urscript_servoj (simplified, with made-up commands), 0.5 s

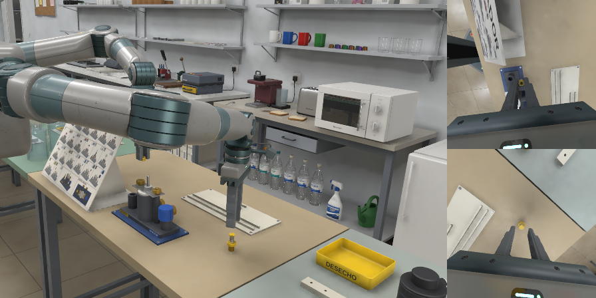R joints 100 81 -112 106 -92 78 -95, 480 -552 94, -1 0 -100, -86 -51 1, 36. L joints 103 -7 -100 100 -79 76 14, 439 -170 180, 0 1 -100, 100 0 0, 15. Torso joints 767. Base. Camera -245 -1275 590, 66 70 -28, 74 -67 5
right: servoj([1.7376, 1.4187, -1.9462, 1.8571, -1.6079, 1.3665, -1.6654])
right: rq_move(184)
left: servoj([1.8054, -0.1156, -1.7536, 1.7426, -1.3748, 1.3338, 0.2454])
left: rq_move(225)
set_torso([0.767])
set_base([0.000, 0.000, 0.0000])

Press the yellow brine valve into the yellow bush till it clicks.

right: servoj([1.7367, 1.4190, -1.9463, 1.8621, -1.6142, 1.3641, -1.6612])
left: servoj([1.7164, -0.2113, -1.8655, 1.7903, -1.4952, 1.2244, 0.3984])
left: rq_move(237)
set_torso([0.766])
set_base([0.000, 0.000, 0.0005])
